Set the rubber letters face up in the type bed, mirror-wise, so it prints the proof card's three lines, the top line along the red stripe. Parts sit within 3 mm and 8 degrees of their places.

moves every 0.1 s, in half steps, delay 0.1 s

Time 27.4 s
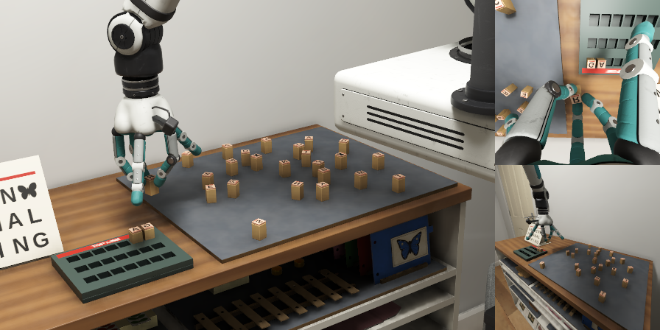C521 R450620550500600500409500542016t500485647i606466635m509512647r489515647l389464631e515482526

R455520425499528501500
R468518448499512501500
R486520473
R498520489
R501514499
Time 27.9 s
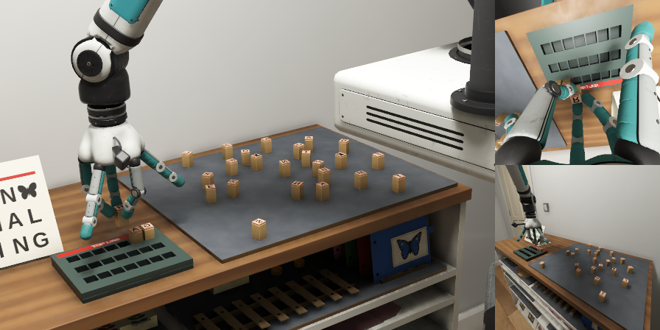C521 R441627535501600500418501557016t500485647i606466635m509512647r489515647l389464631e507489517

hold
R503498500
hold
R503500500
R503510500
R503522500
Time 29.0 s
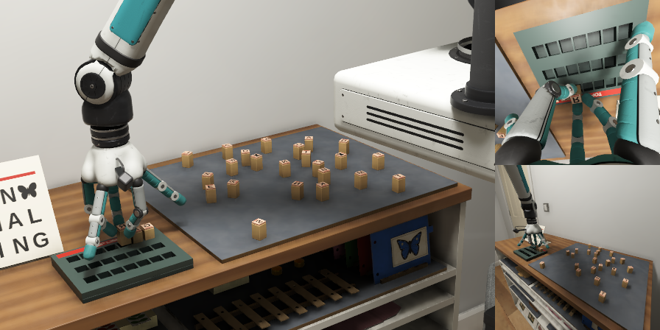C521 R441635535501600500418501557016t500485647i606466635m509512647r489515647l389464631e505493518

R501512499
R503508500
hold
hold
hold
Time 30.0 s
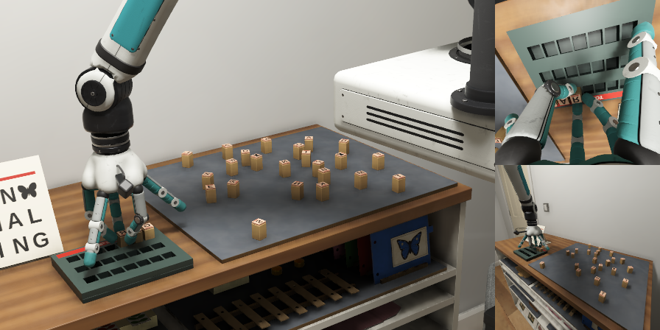C521 R441637535500600500418500557018t500484647i606466635m509513647r489515647l389464631e504496518

R503494497t500498500m501502500
R503490497t500494500i501499499m503505500r497504500
R503486500t500492500i504499497m505507500r495506500l499500499
R503476500i505498496r496505500
R504468504m503504500r498502500
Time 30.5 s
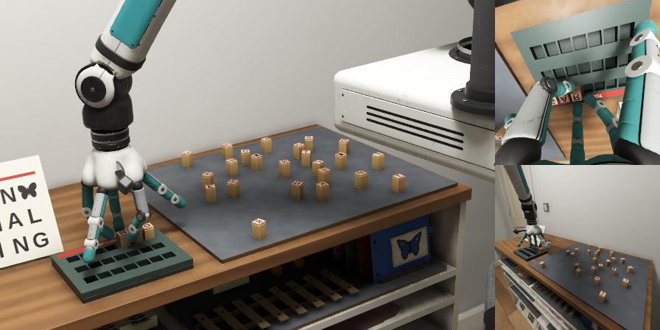C521 R441634535501600500418500557032t500476647i610464632m513519647r485521647l389464631e505493518

R510470526500502500500i502499498l498499498
R520480555500506500500t500500499i502499498m500500499r501499499l497499497
R530486586500516500500r501499500
R538488612500526500500
R543488623500534500500i501500499
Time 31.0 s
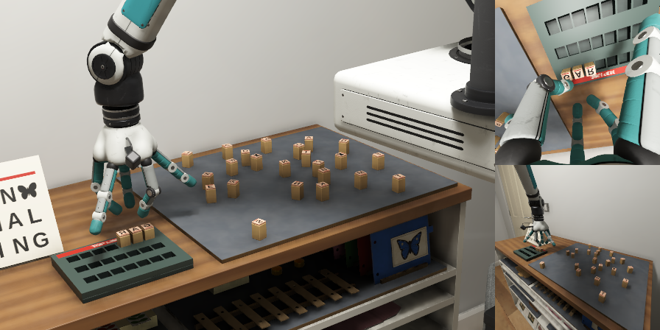C521 R445629549500600500423500564034t500475646i612463630m514520646r485521647l389464631e508490523

R547488625500538500500
R550486625501538501500
R553488623503538500500
R553488623501538499500i502499498
R554488621500540500500
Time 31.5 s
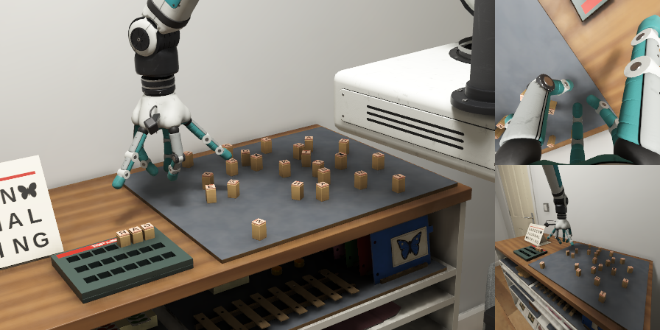C521 R457627583500600500449500586033t500475646i611464631m514520646r485520647l389464631e516492540

R557490621501540501500
R562492620503538500500i501500499
R563494619501536499500
R562498617500532500500
R559506611500520500500
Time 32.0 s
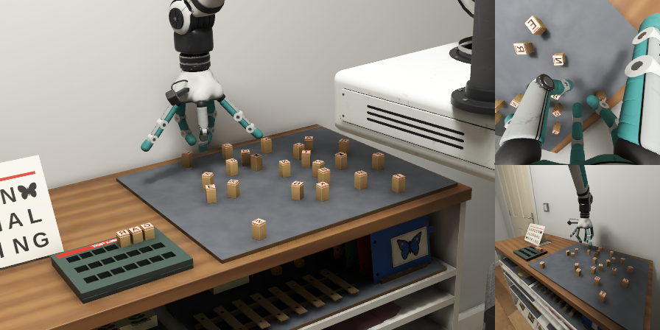C521 R474625619500600499485501599033t500475646i612464630m514520646r485520647l389464631e527500558

R555510601503510500500
R543514580
R530516556i502499498
R517520530500500500500
R507520510
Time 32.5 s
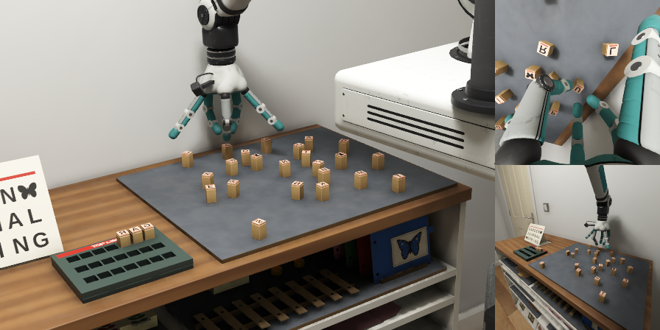C521 R483629638500600500489500599033t500475646i612464630m514520646r485520647l389464631e532510566

R503514500
hold
hold
hold
R501508499t500501500m500499500r501498500
R503520497501498501500t500504500m498496500r503496500
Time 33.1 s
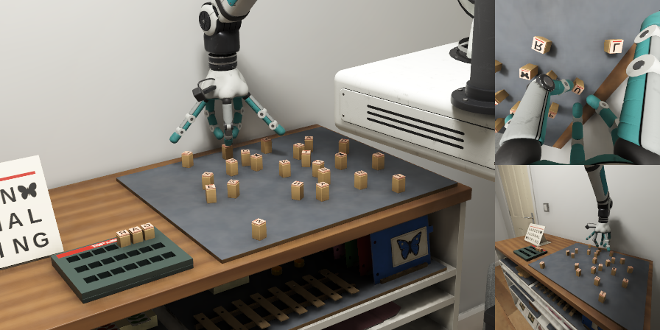C521 R483632638500600500489500599033t500475646i613463629m514520646r485520647l389464631e532514568

R503524497r503496500
R501518499t500504500m497496500r503495499
R501510499t500504500m497496500r503495499
Rt500504500m497496500r503496500
Rt500504500m497496500r503497500
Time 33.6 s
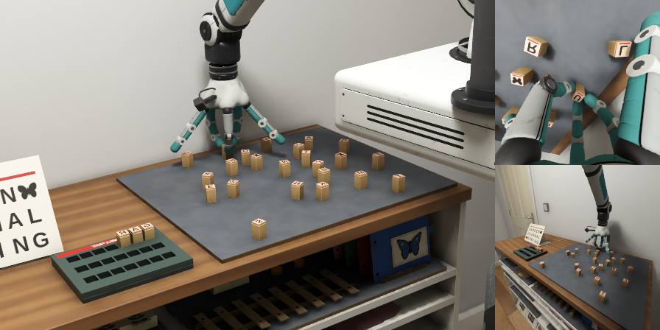C521 R483637638500600500489500599021t500481646i613463629m511515647r489514646l389464631e532517568

Rt500504500m497496500r503497500
Rt500501499m499499499r501499499
Ri499501501l499500499
R503494500
R503476500i498501501l500501500
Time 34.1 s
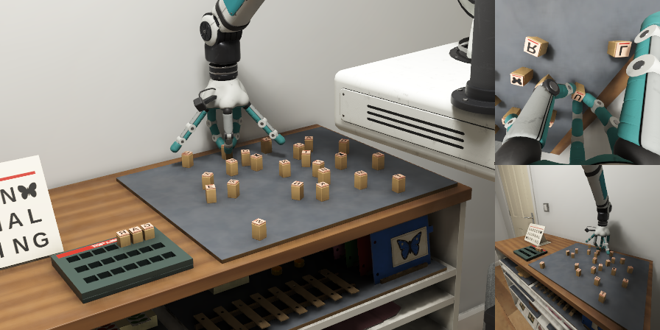C521 R483637638500600500489500599017t500482646i612464630m510513647r491513646l389464631e532517568

R503458497t500501500i498500502l500500499
R502452493i498500502
R496458484
R483468458i499500501
R472478428500494500500
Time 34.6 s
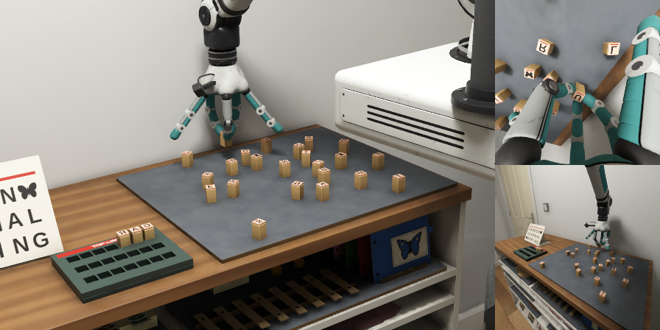C521 R482627636499600501489499599017t500482647i610464632m510513647r491513646l393465635e532507565

R459480399500478500500i501500499
R454480382500462500500
R450480375499448499500
R453480375499438499500
R453482375499434499500
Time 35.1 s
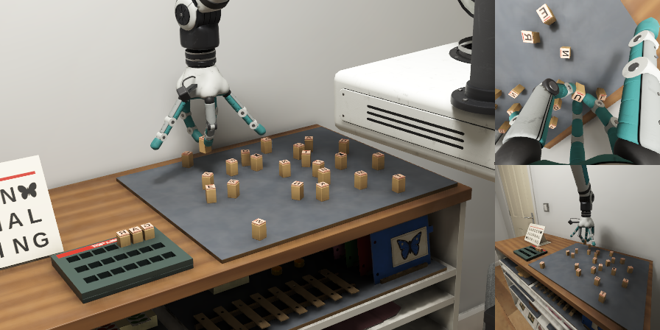C521 R472623610500600501464499593017t500482647i609465633m510513647r491513646l393465635e526494554

R454482374497434500500
R454482374499434501500
R457484374499434501500
R460488374499434499500
R463494371499434499500
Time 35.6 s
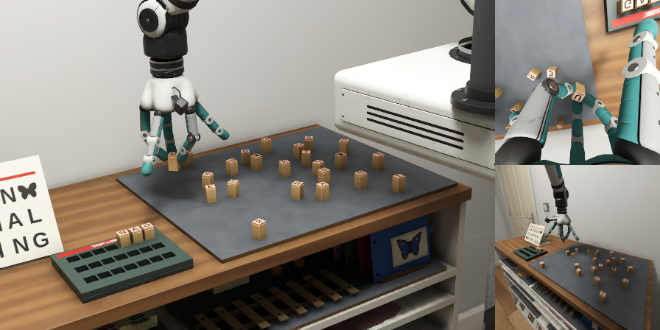C521 R458618573500600501413500550017t500482647i609465633m510513647r491513646l393465635e519482533

R464502370499434501500
R467508373499436501500
R471516380499444499500
R476522389499456499500
R481524411499474501500
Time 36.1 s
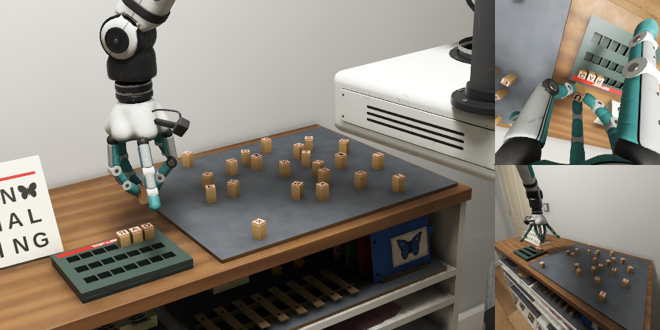C521 R449621539501600501400501495017t500482647i609465633m510513647r491513646l393465635e512482517

R488522437499488501500
R494522467
R500520489
R501512499
hold
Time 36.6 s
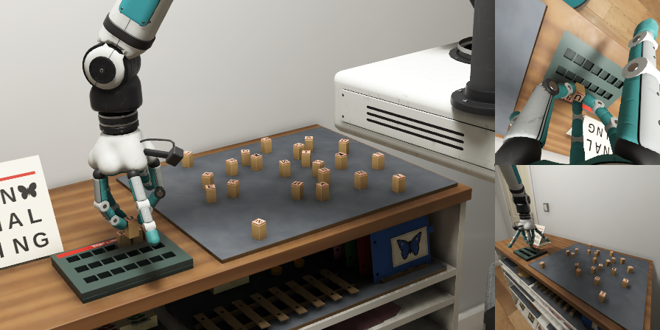C521 R446627528501600500401501486017t500482647i609465633m510513647r491513646l393465635e509485513

hold
R504498499
R504500499
R503510500500506500500
R503520500500512500500
R503524500499510501500
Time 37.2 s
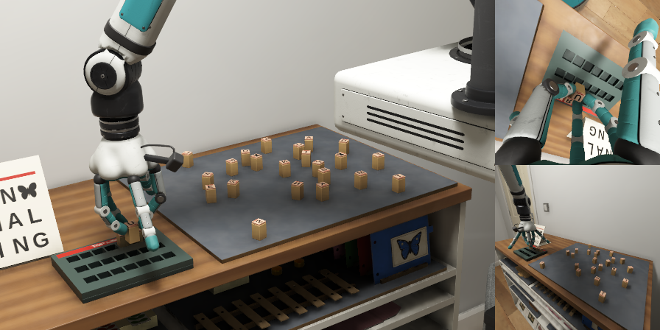C521 R447630528501600500400501491017t500482647i609465633m510513647r491513646l393465635e508487514

R501520499500506503500
R503518500
R503516500
R503516500
R501514499
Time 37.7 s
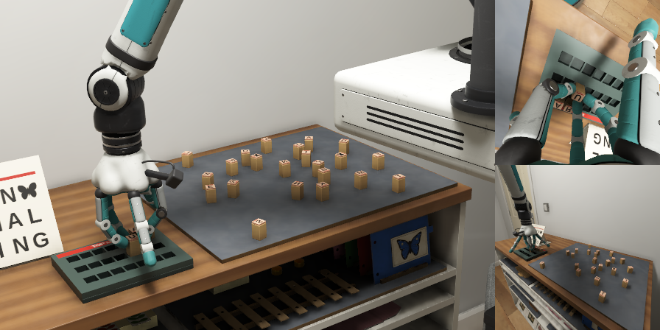C521 R446635528500600500400500493017t500482647i609465633m510513647r491513646l393465635e506490514

R501508499
hold
hold
Ri502499498m500499500l496499497
R503496500i501500499l499500499
Rt500499500i501500500m500501500r500501500l499500500
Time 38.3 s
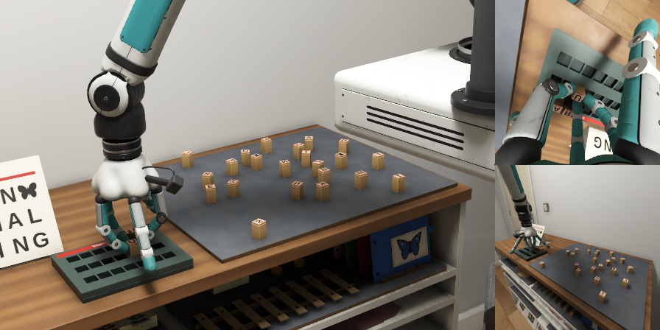C521 R446637528500600500400500493017t500483647i609465633m510513647r491513646l393465635e505491514

Rm500501500r499501500
R503496500t500498500i501500499l499500499
R503494500i500499500m501501500r499501500l501500500
R503492500t500496500i502499499m502503500r497504500l498499498
R504486499t500494500i503499498m504506500r496506500l496498496
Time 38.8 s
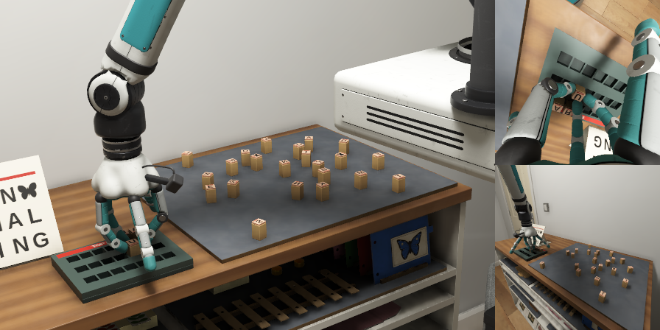C521 R446636528500600500400500493020t500481647i609464633m511515647r490514646l394466635e505491514

R504476499t500495500l495498496
R507466505i503499497l495499496
R523470528
R543478553500498500500
R568484579500490500500
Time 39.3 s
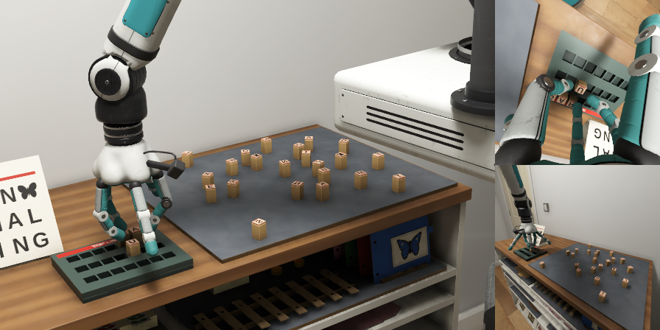C521 R448631530499600500400499493033t500475647i612464630m515520647r486519646l388464630e508486515

R582484598500478500500l499499499
R590484607500466500500
R592484606501458499500
R593484604501454499500
R595484603501452499500
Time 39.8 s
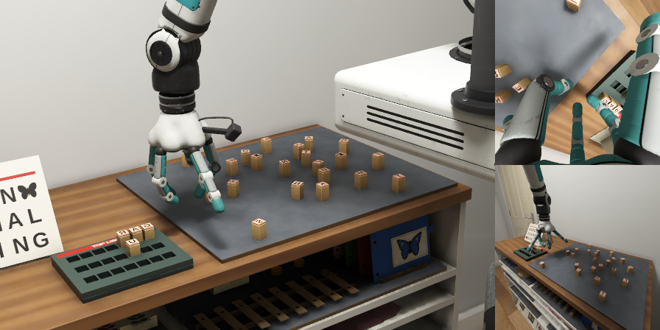C521 R471627558499600500406499466033t500475647i613463629m515520647r486519646l387463629e522478533

R596486602501452499500
R596486602501452499500
R599488602501452499500
R601490600501452499500
R599492599500452500500
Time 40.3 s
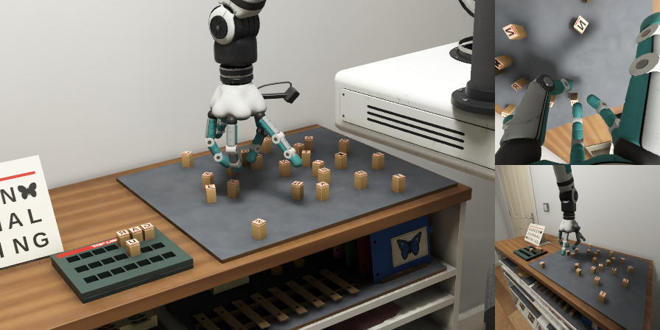C521 R496623586500600500430500429033t500475647i613463629m515520647r486519646l387463629e537475547

R599494599500452500500
R602498599501452499500
R604502598503454500500
R602506596503454500500
R601510595501458499500
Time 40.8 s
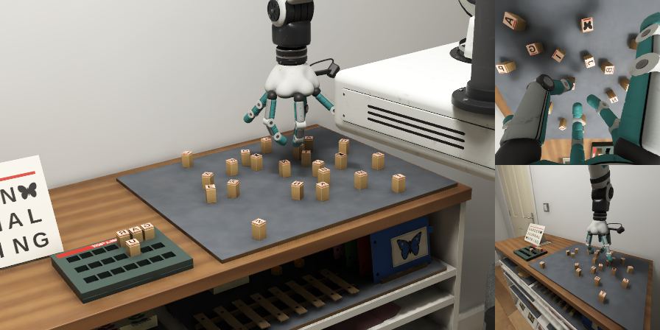C521 R519623611499600499462499407033t500475647i613463629m515520647r486519646l387463629e549478558

R595514592501470499500
R587516586501482499500
R569518569501492499500
R550518549
R529520525
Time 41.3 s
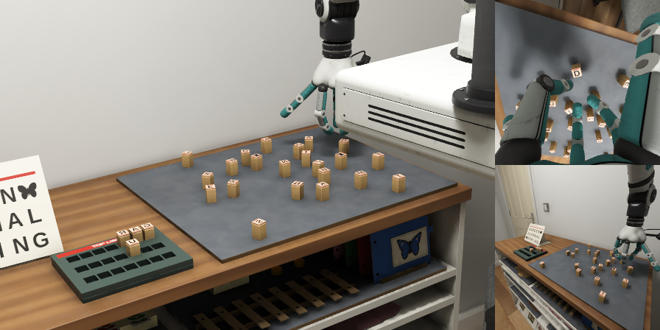C521 R544628636500600499486499401033t500475647i613463629m515520647r486519646l387463629e562489571

R511520509
R500514500
hold
hold
hold
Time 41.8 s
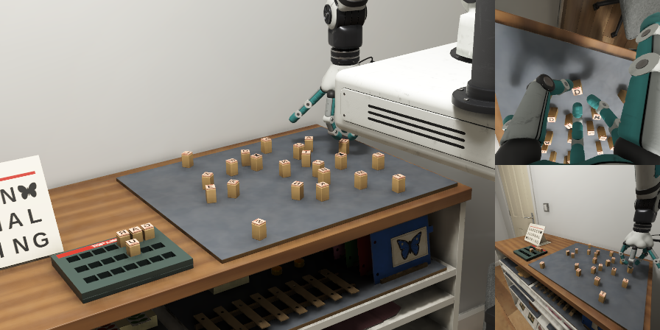C521 R546631638500600500486500401033t500475647i613463629m515520647r486519646l387463629e563492573

hold
hold
R500498497
hold
R500498497
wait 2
R500510497500498500500t500503500m498497500r502498500
R500522497500496500500t500505500m497496500r502497500
R501526499t500505500m497496500r502497500
